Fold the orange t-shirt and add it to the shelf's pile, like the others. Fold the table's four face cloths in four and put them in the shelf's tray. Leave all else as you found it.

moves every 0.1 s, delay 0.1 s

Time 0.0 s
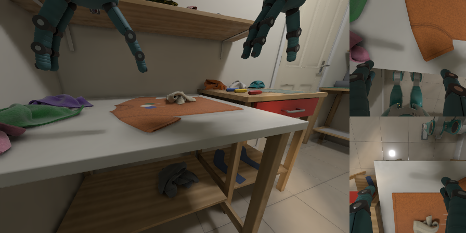C517 R560485326500600500406500465126t500425646i512574647m488574647e621443288 L466492307500600501593500536126t500575645i512426647m488426647e401450275 E479518

hold
E509497
E533489
E566478
E599467
E622459
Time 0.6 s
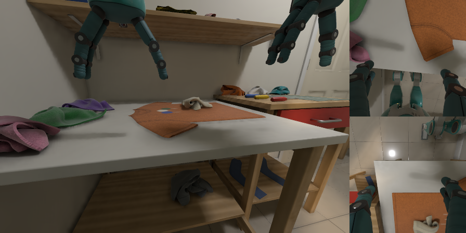C515 R569486320500600500403500476126t500425646i512574647m488574647e626444276 L475493313500600501597500525126t500575645i512426647m488426647e406451288 E492513

E632455
E626457
E606464
E573475
hold
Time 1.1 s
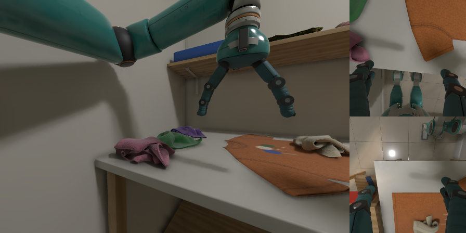C503 R612491259500600500409500540126t500425646i512574647m488574647e630449189 L533498311500600501592500460126t500575645i512426647m488426647e464457334 E528501

hold
hold
hold
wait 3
R500498500 L500498500
R500494500e500495500 L500494500e501498499
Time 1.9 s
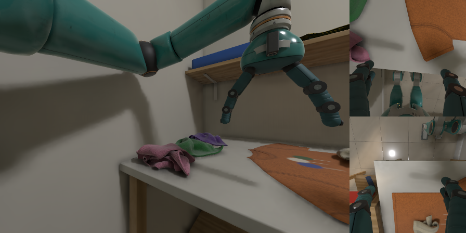C500 R615492241500600500415500553126t500425646i512574647m488574647e622450169 L543499303500600501585500448126t500575645i512426647m488426647e478458336 E532500

R500487500e499489499 L500487500e501493499
R500481500e499483499 L500482500e500487498
R500477499500500499500e498480499 L500477500501500500500e500483497
R500475499e498479499 L500475500e500481496
R500478499e498479499 L500478500e499481497
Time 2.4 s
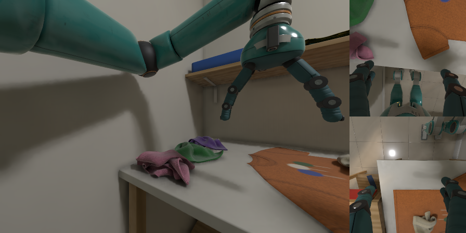C500 R616488241501600500415501552126t500425646i512574647m488574647e623447170 L544495304501600501585500448126t500575645i512426647m488426647e479456334 E532500

R500480500500500500500e498478498 L500480500e498481497
R500480500501500500500e497476498 L500479500500500499500e497479496
R500478500e496474497 L500478499e497477496
R500476500e496472498 L499477499501500500500e497476495
R500476500e495470497 L500477500e497475494
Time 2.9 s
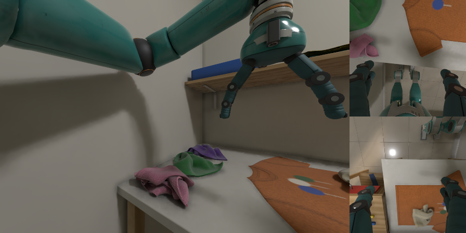C499 R615486239501600501415500553126t500425646i512574647m488574647e620444167 L544493303502600502585500447126t500575645i512426647m488426647e478454332 E532500

R500476499500500499500e493467496 L500476500e496474493
R500476499e491463495 L500476500e495473492
R500477500e489460495 L500477500e494472491
R500479499500500500500e489461495 L500479499500500499500e494474490
R500479499e487460496 L500479499e493475489
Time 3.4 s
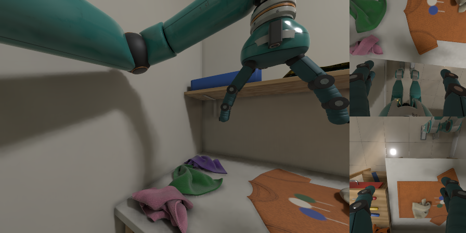C500 R615487242501600502414500552126t500425646i512574647m488574647e616437167 L543494304501600502586500448126t500575645i512426647m488426647e474453327 E532500

R500482499e485458497 L500481500500500500500e494476487
R501485500e482455499 L500486501e494478485
R502492501499501500500e480456503 L500492501499500501500e494482484
R502498501499501500500e485470506 L500499501e496492490
R501504501499500501500e494489505 L500505501498500501500
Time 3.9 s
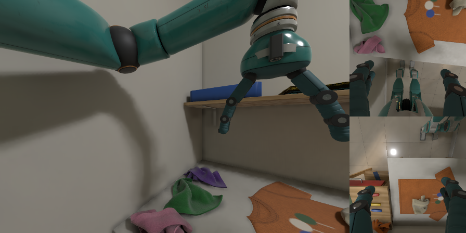C500 R612498236501600501415500553126t500425646i512574647m488574647e603434163 L541505299501600502585500448126t500575645i512426647m488426647e469462315 E532500

L501505501
hold
hold
L499497499501500499500
L500496500502500499500
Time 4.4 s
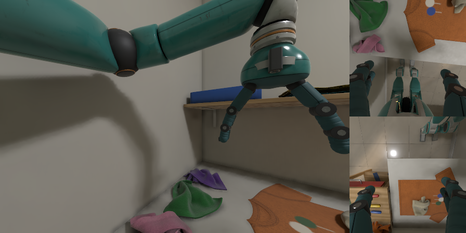C500 R613498235500600500415500553126t500425646i512574647m488574647e603433162 L542505298500600500585500447126t500575645i512426647m488426647e470462315 E532500

L501491501503500498500
L503483502505500497500
L504476502507500496500
L505472503508500495500
L505471504509500494500
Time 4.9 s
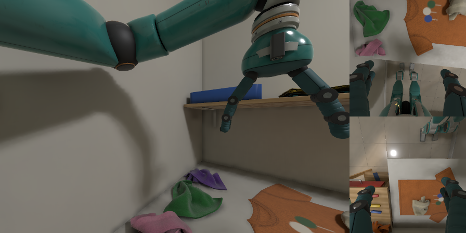C500 R613498235500600500415500553126t500425646i512574647m488574647e603433162 L544497299506599509585500447126t500575645i512426647m488426647e470456314 E532500

L506470505510500494500
L507469505511500494500
L508470505511500494500
L509471505510500494500
L509471506510500494500
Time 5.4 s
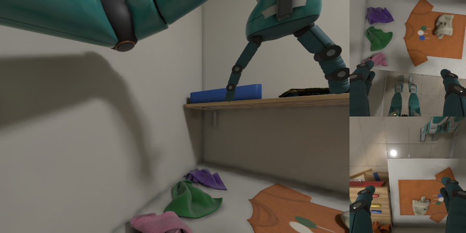C500 R613498235500600500415500553126t500425646i512574647m488574647e603433162 L548481303517595527585500447126t500575645i512426647m488426647e471446311 E532500

L509471506510500493500
L510472507510500493500
L510473507510500494500
L510473507510500494500
L511473508510500494500
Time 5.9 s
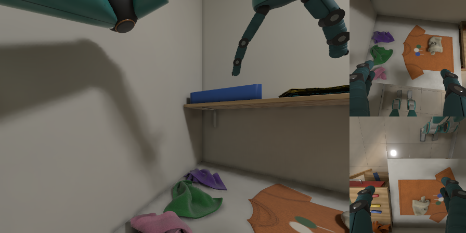C500 R613498235500600500415500553126t500425646i512574647m488574647e603433162 L553466307528585544585500447126t500575645i512426647m488426647e471438307 E532500

L511474508510500494500
L511475508510500494500
L511475508510500494500
L512475509509500494500
L513475510508500495500
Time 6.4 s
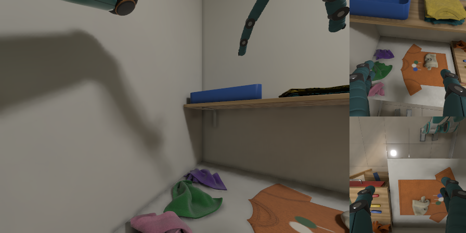C500 R613498235500600500415500553126t500425646i512574647m488574647e603433162 L560451312537572559585500447126t500575645i512426647m488426647e473432303 E532500

L513476511507500495500
L514476511507500495500
L515476511508500495500
L516477512508500495500
L516478512508500496500
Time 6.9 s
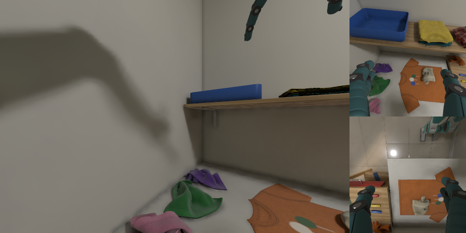C500 R613498235500600500415500553126t500425646i512574647m488574647e603433162 L568438318542560568585500447126t500575645i512426647m488426647e477429298 E532500

L517478513508500496500
L518478513508501495500
L517479514507500495500
L516481513507500495500
L514484511506500496500
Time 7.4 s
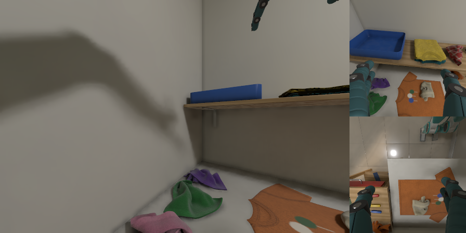C500 R613498235500600500415500553126t500425646i512574647m488574647e603433162 L577426326547547575585500447126t500575645i512426647m488426647e483427293 E532500

L511488509505500497500
L507492506504500498500
L503496503
hold
hold
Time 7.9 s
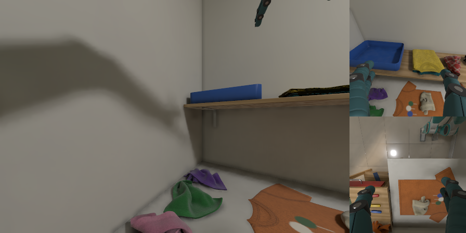C500 R613498235500600500415500553126t500425646i512574647m488574647e603433162 L582421329549540578585500447126t500575645i512426647m488426647e485427290 E532500

hold
B501498500
B503493500
B505487500
B506481500
B508477500
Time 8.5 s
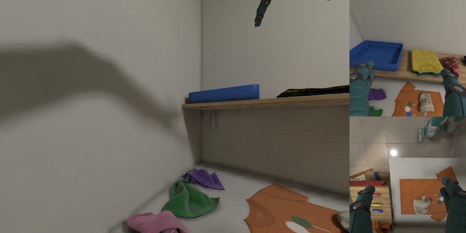C500 R615500236500600500415500553126t500425646i512574647m488574647e607436163 L583423330548540578585500448126t500575645i512426647m488426647e487430290 E532500

B510473500
B511470500
B512467500
B513465500
B513464500
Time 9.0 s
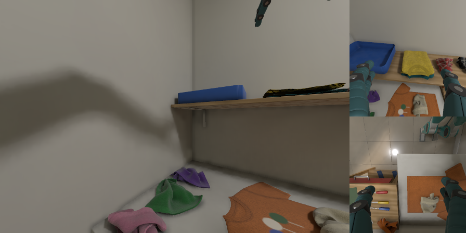C500 R619498239500600500415500552126t500425646i512574647m488574647e611434165 L586421332547540579586500448126t500575645i512426647m488426647e490428292 E532500

B513465500
B512466500
B511467500
B511470500
B510474500
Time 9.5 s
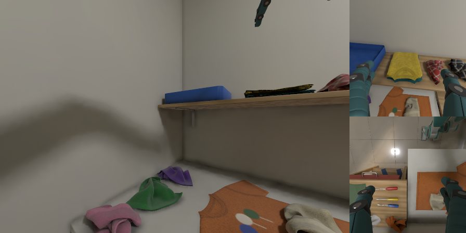C499 R618499239500600500415500553126t500425646i512574647m488574647e609434166 L586421333548540578585500448126t500575645i512426647m488426647e490428294 E532500

B508478500
B506482500
B505487500
B503493500
hold
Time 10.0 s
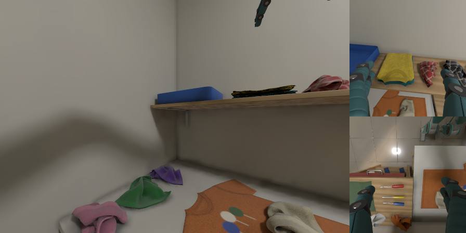C500 R610502236500600500415500553126t500425646i512574647m488574647e601437163 L579425330548540578585500448126t500575645i512426647m488426647e482431291 E531500

hold
hold
hold
hold
hold
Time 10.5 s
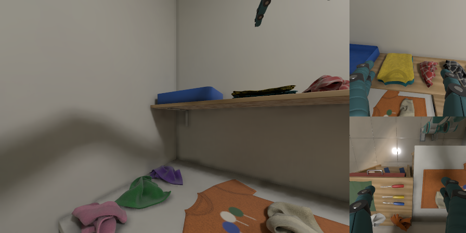C500 R610502236500600500415500553126t500425646i512574647m488574647e601437163 L578425330548540578585500448126t500575645i512426647m488426647e482431291 E532500

hold
hold
hold
hold
R500503500 L501504502
R501511501499500501500e504508504 L503514505499500501500e502508508
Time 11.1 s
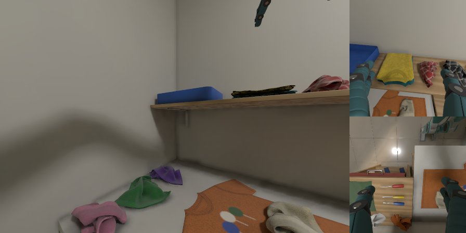C500 R609502236500600500415500553126t500425646i512574647m488574647e601437163 L578425330548540578585500448126t500575645i512426647m488426647e481432291 E532500

R502521502498500501500e511521505 L504526507498500501500e504517516
R501528502498500501500e515531503 L504533506498500501500e504523521
R501523501e513533498 L501521500e500518516
R499521498e514538497 L498520497e501520514
R499516498e514540497 L497514496e502519510
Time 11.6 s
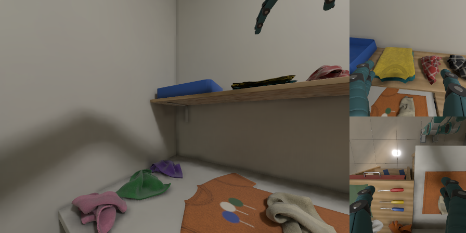C500 R609505240498600498415500552126t500425646i512574647m488574647e606443167 L578430336547542577585500448126t500575645i512426647m488426647e481433303 E532500

R500514500e511538498 L498511496e502517507
R500517500501500500500e511540498 L499515497501500500500e502520507
R499517499501500499500e511541498 L498514497e502520506
R499512498e509537500 L497507495501500499500e501516502
R499504499501501499500e506527501 L497501495502500499500e501510499
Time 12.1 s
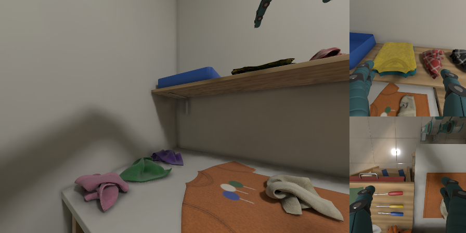C500 R613500239500600499415500553126t500425646i512574647m488574647e617451165 L582424333548541578585500447126t500575645i512426647m488426647e487429306 E532500

R499499499 L498498497
R500499500500500500500 L500497499
hold
hold
hold
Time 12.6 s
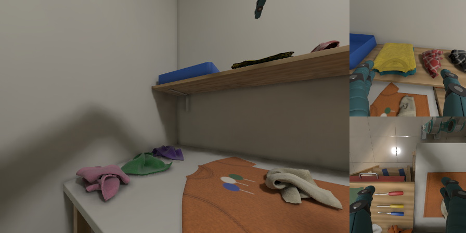C500 R613494242500600500415500553126t500425646i512574647m488574647e618448169 L581417335548539578585500448126t500575645i512426647m488426647e487424309 E532500

E490503
E465510
E433518
E407525
E399527
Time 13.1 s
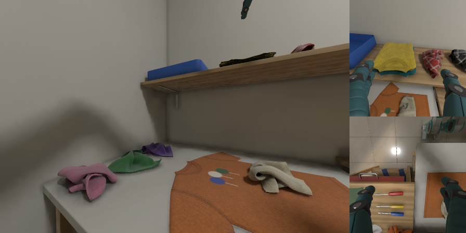C501 R614492247500600500411500546126t500425646i512574647m488574647e624445174 L575414338542539582589500454126t500575645i512426647m488426647e483421304 E522503

E412524
E442516
hold
hold
hold
